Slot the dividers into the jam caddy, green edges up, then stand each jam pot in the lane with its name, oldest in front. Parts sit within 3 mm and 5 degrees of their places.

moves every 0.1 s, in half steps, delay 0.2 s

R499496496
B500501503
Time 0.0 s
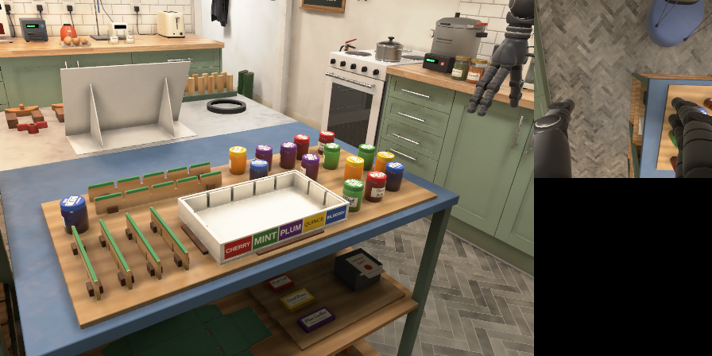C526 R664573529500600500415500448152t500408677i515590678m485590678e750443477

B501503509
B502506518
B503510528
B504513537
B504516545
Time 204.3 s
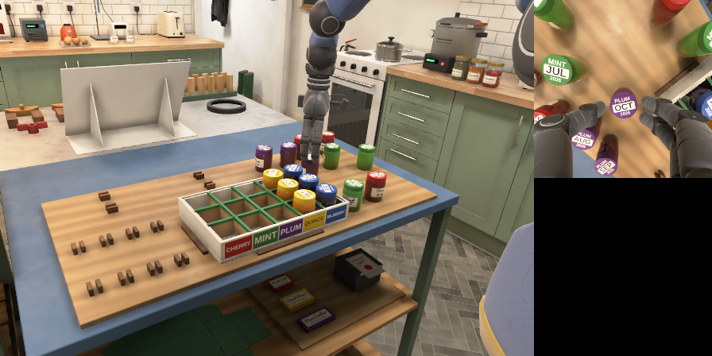C526 R536610518500600500480500402055t500461677i515538678m485538678e597440473

R503510496t500505500i500495500m500496500
R504504498t500505500i500495500m500496500
Rt500499500i500501500m500496500
Rt500499500i500501500m500496500
Rt500508498i500494499m500496499
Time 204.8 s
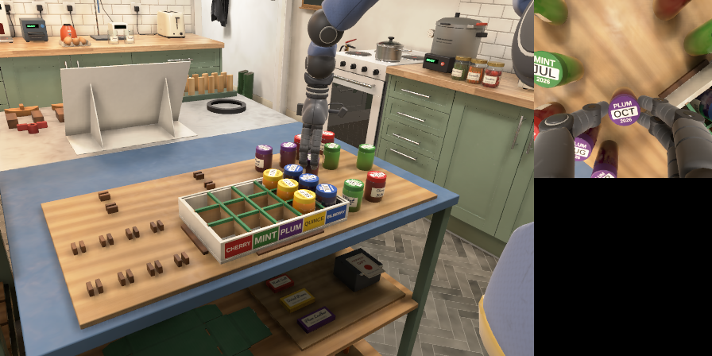C526 R536615518500600500480500402044t500467677i515533678m485533678e596443475

Rt500518495i500487497m500490498
R502494498t500524492i500482495m500486496
R499486496m500485496
R499466496i500482495m500484496
R499442496t500521493
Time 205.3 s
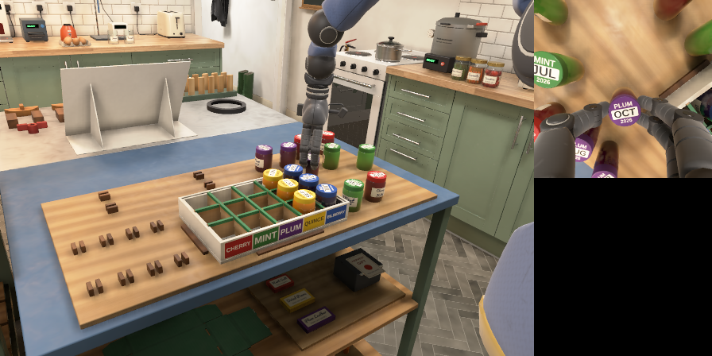C526 R536615518500600500480500402040t500469676i515532678m485531678e596443475

R490416485
R476406469
R457416449e493460475
R441436437
R432460428
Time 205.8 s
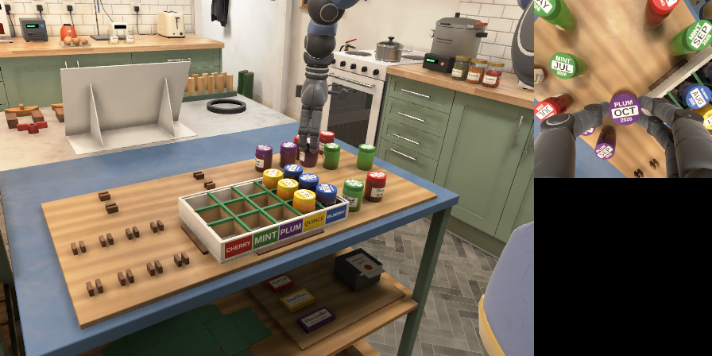C526 R533599515500600500480500402039t500469676i515533678m485529678e599433469

R428478425
R427488421
R427492419
R427494417
R429496420
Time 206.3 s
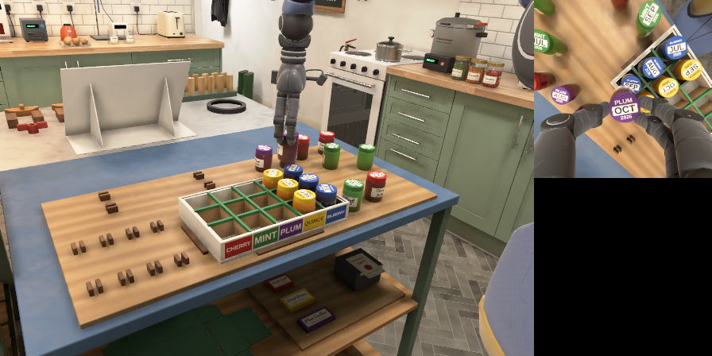C526 R515589497500600501479501402039t500470676i515533678m485528678e594429467

R437502430e452526518
R448506442
R469522462
R485536480
R497536492
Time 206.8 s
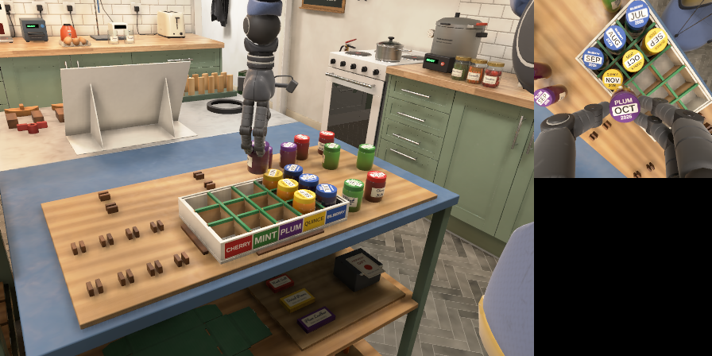C526 R496590478501600501479501402039t500470676i515533678m485528678e582434471

R502528498
R504512498
hold
hold
R502496498
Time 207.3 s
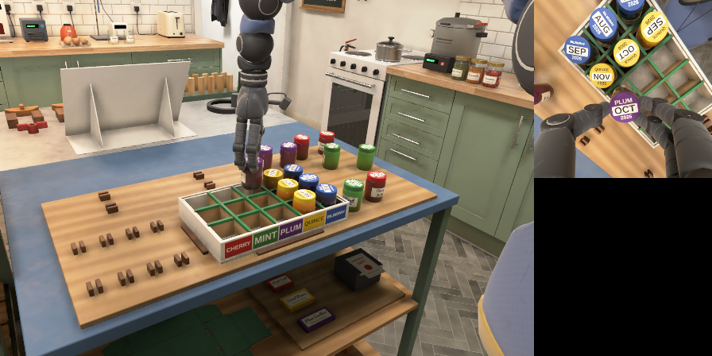C526 R494599475500600500479500402039t500470676i515533678m485528678e579441475

R500500498
R498510500
R496520501i500481494m500488496
R496530501
R500534498
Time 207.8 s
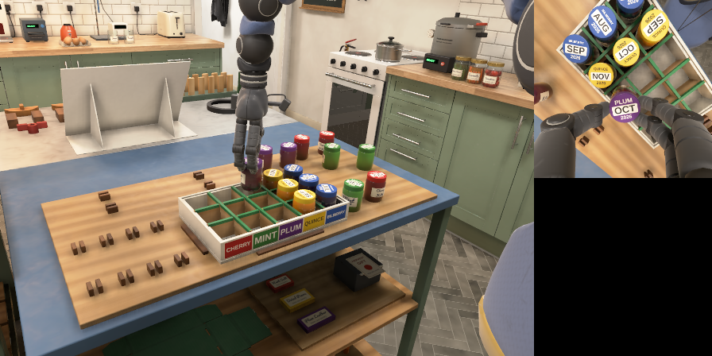C526 R494600475500600500480500402039t500470676i515533678m485528678e578442475

R502532498
R502528498
R501520496
R504510498
R502502498
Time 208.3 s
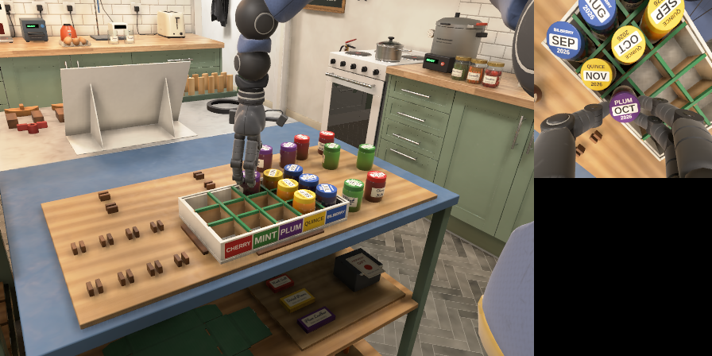C526 R493610475500600500479500402039t500470676i515533678m485528677e575449479

R502500498
hold
hold
R504500498
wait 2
R504502498t500511497i500490498m500494498
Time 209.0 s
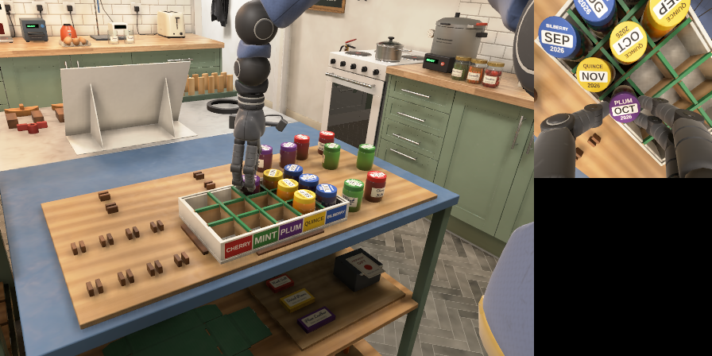C526 R493612475500600500480500402039t500469676i515532678m485528677e575451480

Rt500499500i500499500m500499500
Rt500498500i500501500m500501500
R504496498t500498500i500503500m500503500
R504482498t500497500i500504500m500504500e497490494
R504466499t500492500i500508500m500510500
R504462512t500489500i500508500m500512500
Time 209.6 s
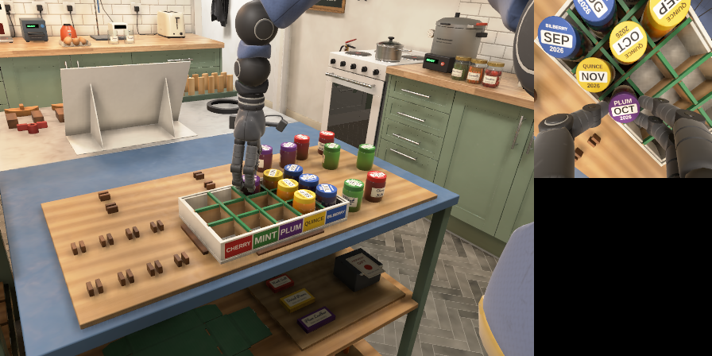C526 R493612475500600500480500402043t500467676i515534678m485530677e575451480

R508470531t500492500i500505500m500509500
R512482563
R515492589
R517498605
R520498606
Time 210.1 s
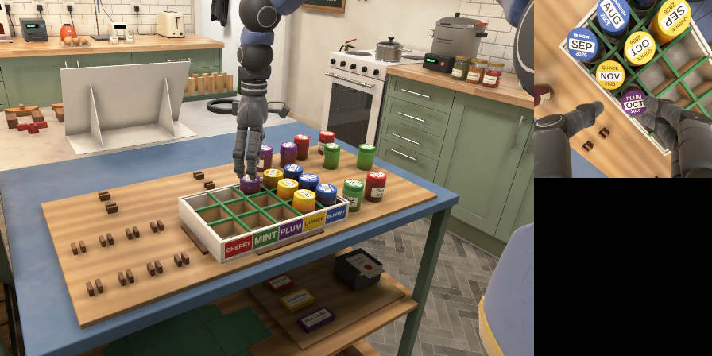C526 R494605483500600500480500402063t500457676i515542678m485542677e577445477

R520496606e493510505
R519496604e489512505
R519496602
R518496596
R514496581
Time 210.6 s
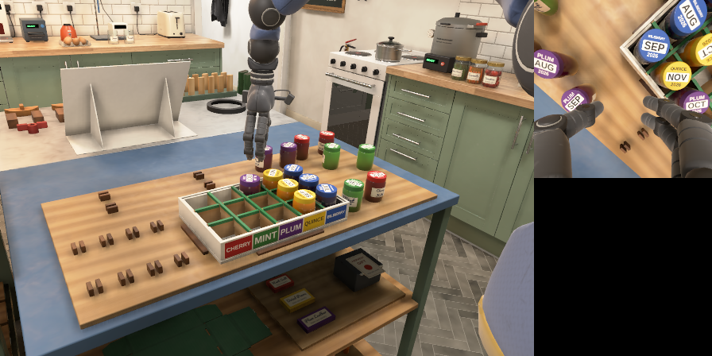C526 R500605515500600499480499402063t500457676i515542678m485542677e577446478

R512498561
R509500535
R506500515
hold
hold
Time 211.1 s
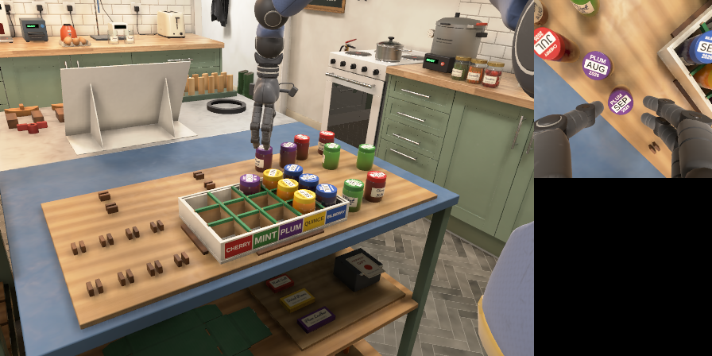C526 R503606532500600499480499402063t500457676i515542678m485542677e576449479

hold
hold
R500508500t500504500i500495500m500496500
R500518500m500496500
R500526502t500504500m500496500
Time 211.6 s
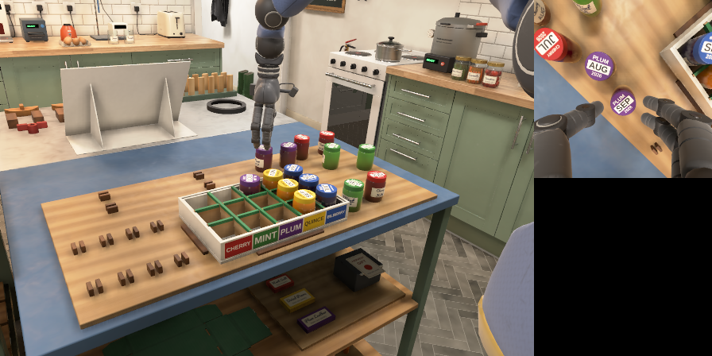C526 R503606532500600500479500402063t500457676i515542678m485542677e576450479

R500526502t500504500i500495500m500496500
R502524498t500504500i500495500m500496500
R503518496t500504500i500495500
R504510498t500504500i500495500m500496500
R502504498t500504500i500495500m500496500
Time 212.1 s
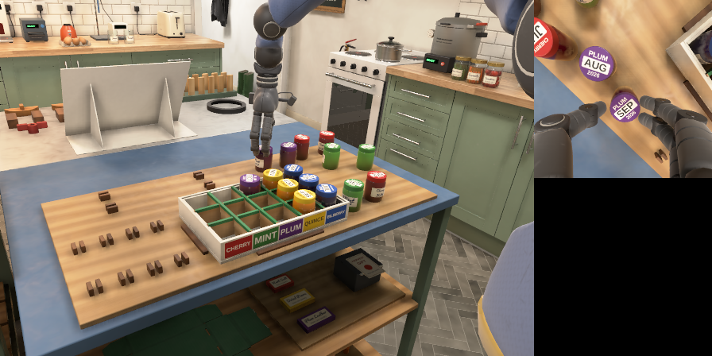C526 R502613533500600500480500402052t500462676i515535678m485537677e575455482

Rt500504500i500501500
R502498500t500499500m500496501
hold
Rt500504499i500496499m500498500
R502494498t500513497i500489498m500493498
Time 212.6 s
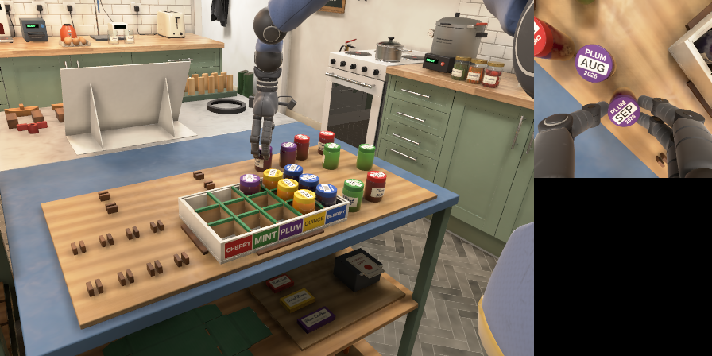C526 R502615533500600500480500402045t500465676i515534678m485532678e574456482

R502484498t500521494i500484496m500488496
R501462496t500522493i500484496m500485495
R503436492t500521493i500483495m500484495
R503412477i500482495
R503400459e512438470
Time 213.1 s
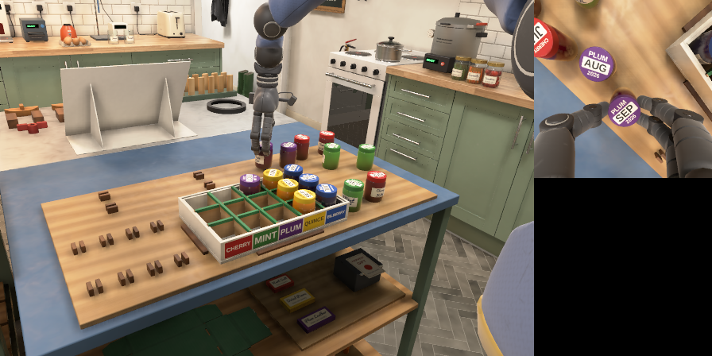C526 R502610533500600500479500402040t500468676i515531678m485530678e575454481

R502408435e516438468
R503426415e520448471
R503448399e523462477
R504466393e520472483
R504482389e517482488
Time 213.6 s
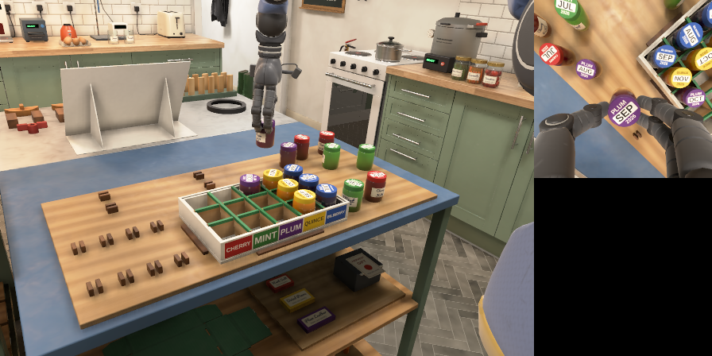C526 R503589517500600501480501402040t500468676i515531678m485530678e582436472

R504490387e513488492
R503494385e509494495
R504494387e506496497
R503496385e502500500
R504498389e498502502
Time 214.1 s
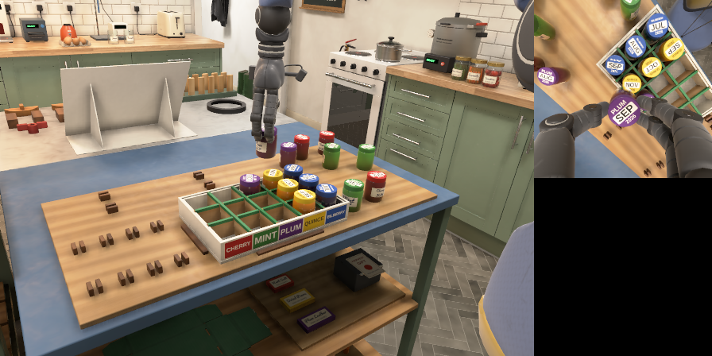C526 R503586487500600501479501402040t500468676i515531678m485530678e587429467

R503506401e493510507
R504518423e486520514
R502538455e479534523
R502554484e476544529
R503550496
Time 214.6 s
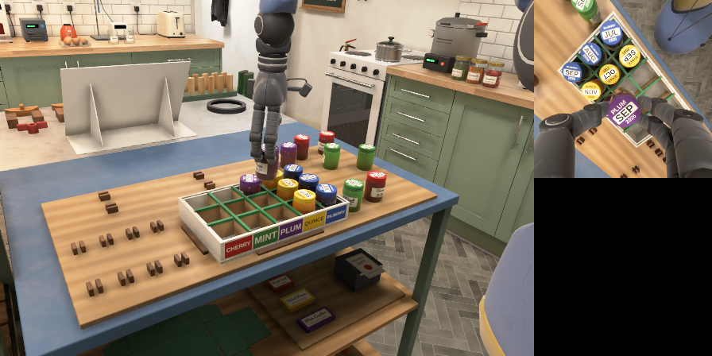C526 R503589462500600501479501402040t500468676i515531678m485530678e587429467

R502532498
R501512496
hold
hold
hold
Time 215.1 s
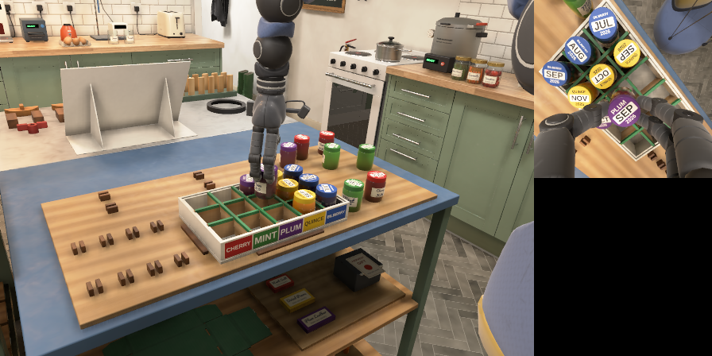C526 R503599461500600500479500402040t500468676i515531678m485530678e582436472

R500512500
R500526500
R500536498
R500536498
R502536498
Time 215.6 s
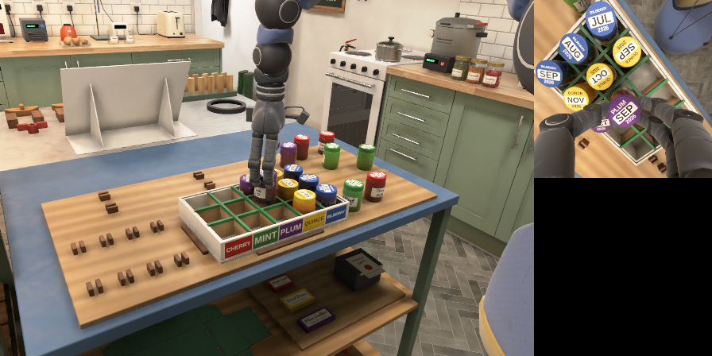C526 R503603461500600500480500402040t500468676i515531678m485530678e581439474

R504532498
R502524498
R502512498
R502504498
hold
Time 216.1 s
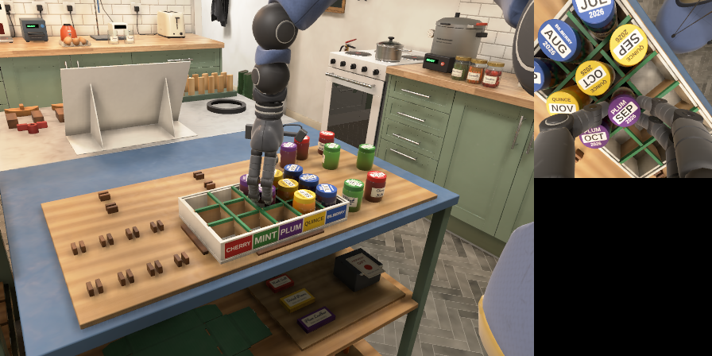C526 R503613462500600500480500402040t500468676i515531678m485530678e578447478

R504500498
hold
R502500498
hold
hold
R504502498t500515496i500487497m500488497
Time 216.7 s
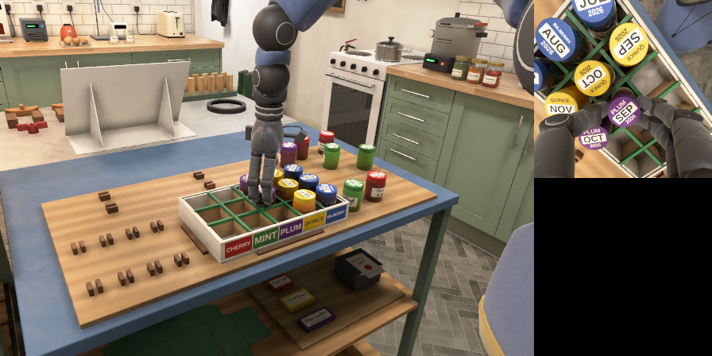C526 R503613462500600500480500402040t500468676i515531677m485530677e578448479

Rt500505499i500495499m500496499
Rt500499500i500501500m500501500
R502498498t500498500i500502500m500502500
R504480498t500497500i500504500m500504500
R504462498t500497500i500504500m500504500
R505456505t500491500i500510500m500511500
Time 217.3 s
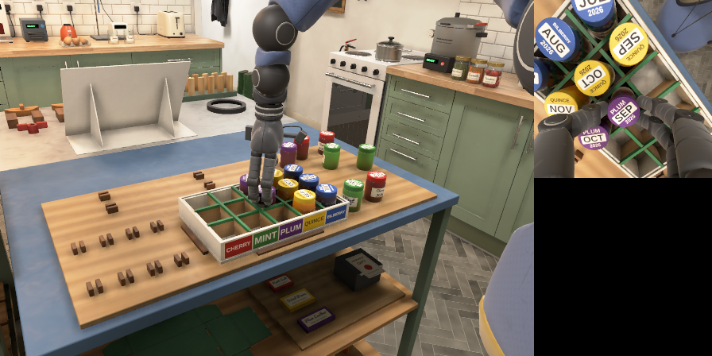C526 R503613461500600500480500402044t500465676i515533677m485532677e578447478

R506464517i500508500m500509500
R513480551e511478489
R519490582
R523496602i500501501m500501501
R526496608
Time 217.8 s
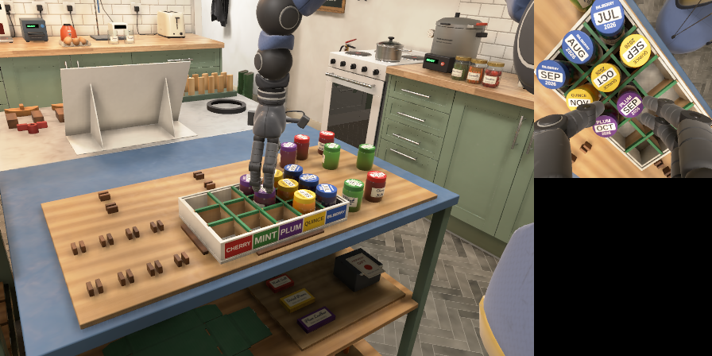C526 R505605469500600500480500402063t500457676i515542677m485542677e582439474

R528496607
R528496605
R526496606
R526496610e491512507
R526498608
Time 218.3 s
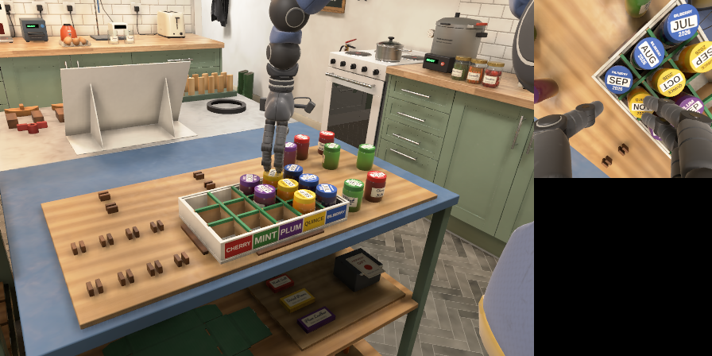C526 R511605496500600499480499402064t500456676i515543678m485543678e586439474

R526498608
R525496604
R525496600
R521498582
R516500562
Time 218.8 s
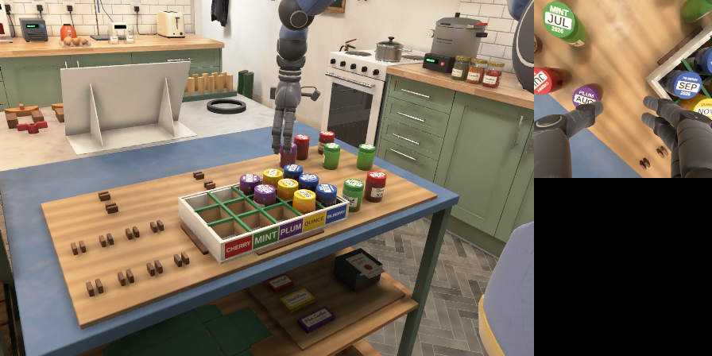C526 R518605525500600499480499402064t500456676i515543678m485543678e584442475

R511498537
R506498517
hold
R502498498
hold
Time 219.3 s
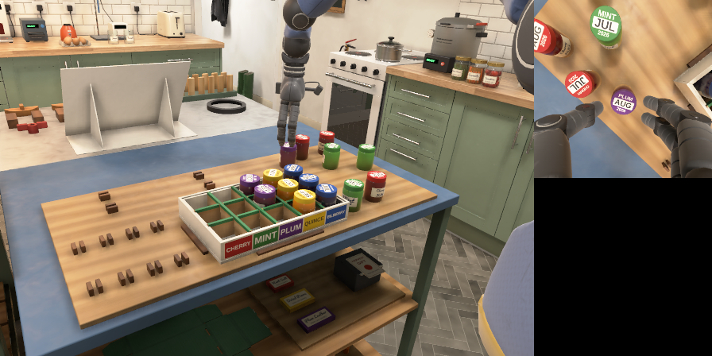C526 R521606541500600500480500402064t500456676i515542678m485543678e583446477

hold
R502506498t500505501i500495500m500495500
R502516498
R502526498i500495500m500495500
R502528498t500505500i500494500m500494500
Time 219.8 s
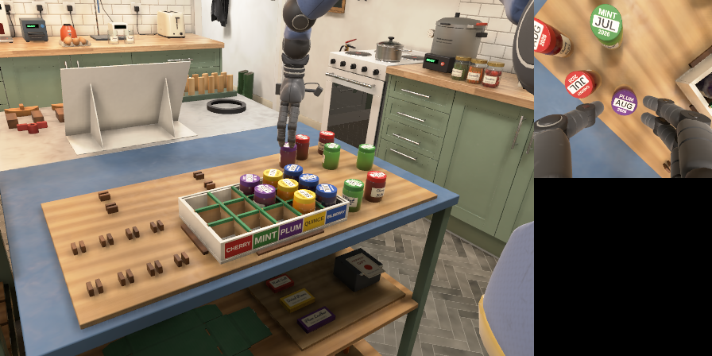C526 R521607541500600500480500402060t500458677i515541678m485541678e583446478

R504524498t500506500i500494500m500494500
R504518498t500506500i500494500m500494500
R502512498t500506500i500494500m500494500
R502504498t500506500i500499500m500494500
R502500498t500505499i500496499m500497499
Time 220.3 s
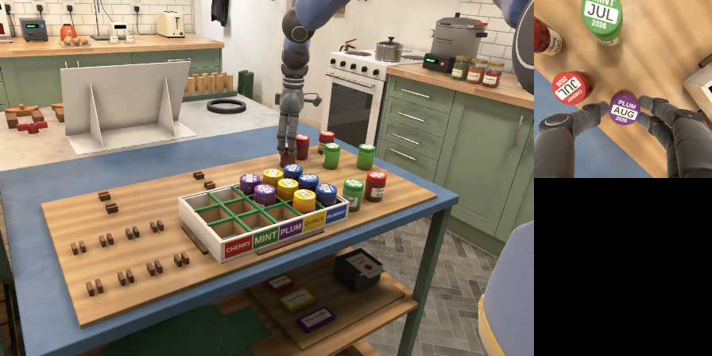C526 R521615541500600500480500402044t500466677i515533679m485532679e581452480

Rt500513496i500490497m500491497
Rt500521492i500484495m500485495
Rt500522492i500483495m500483495
R502494498t500522492i500482495m500483495
R502486498
R502464498
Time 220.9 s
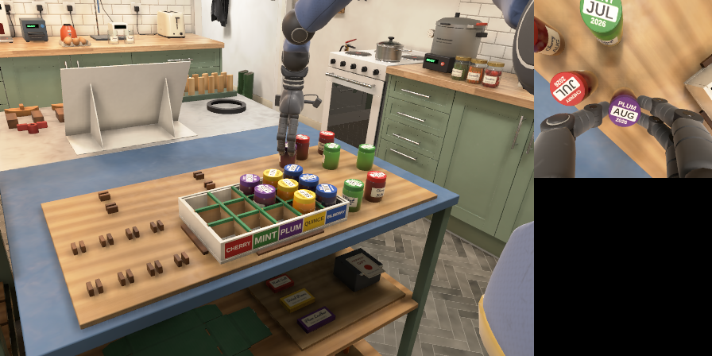C526 R521615541500600500480500402040t500469676i515531678m485531678e581452481

R501438494
R501412478
R499402460e510440466
R496410438e512440464
R494426418e516448468
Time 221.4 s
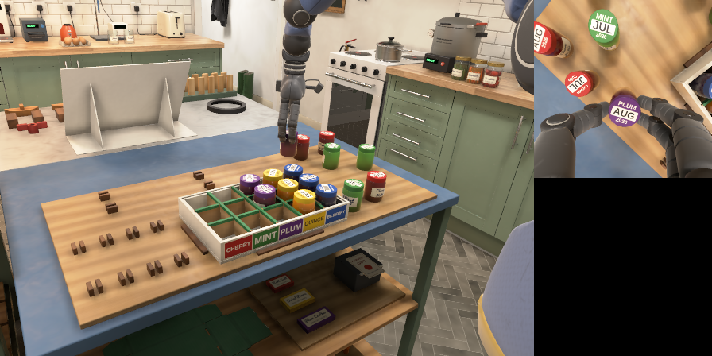C526 R521601538500600500479500402040t500469676i515531678m485531678e584444476

R494446404e521458473
R493464396e519468477
R492478390e514478482
R492486388e512484486
R492492388e509490491
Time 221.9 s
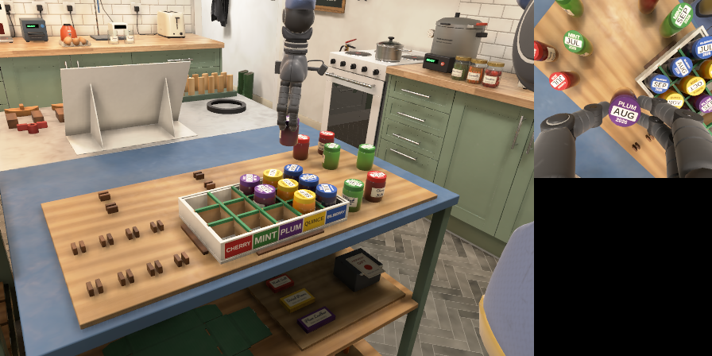C526 R519586514500600501479501402040t500469676i515531678m485531678e590427466

R492496388e505494495
R492496388e504496498
R491496386e500498498
R491496386e496500501
R492496388e492502503
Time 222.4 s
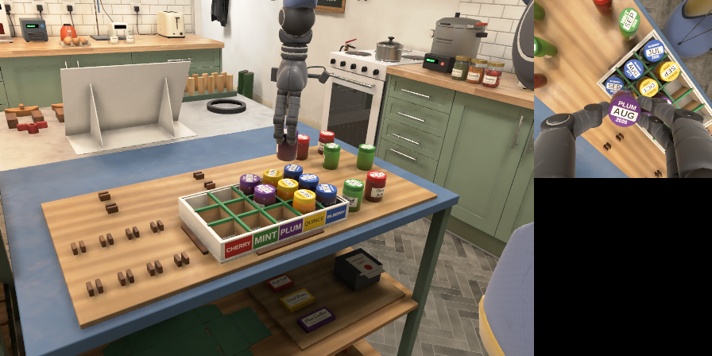C526 R516586484500600501479501402040t500469676i515531678m485531678e593422461

R492496388e489504505
R494500392e485508506
R494508406e479514513
R497520426e472524520
R499538458
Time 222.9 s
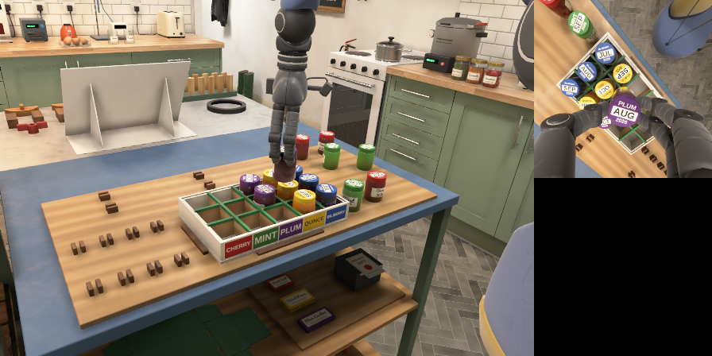C526 R513586455500600501479501402040t500469676i515531678m485531678e591421461

R500552482
R501546496
R502532500
R504514498
hold
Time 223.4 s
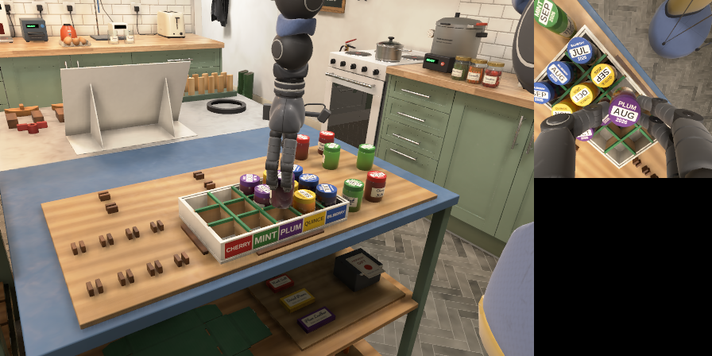C526 R512598448500600500479500402040t500469676i515531678m485531678e583431468

hold
hold
R500510500
R500526500
R502536498
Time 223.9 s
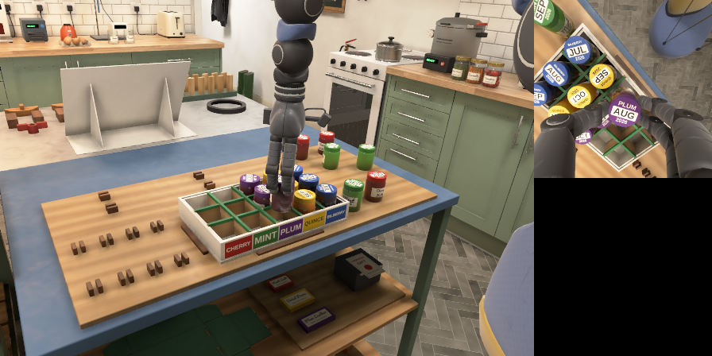C526 R512600448500600500480500402040t500469676i515531678m485531678e582432469

R502538498
R504536498
R502530498
R501520496e487522512
R501512496
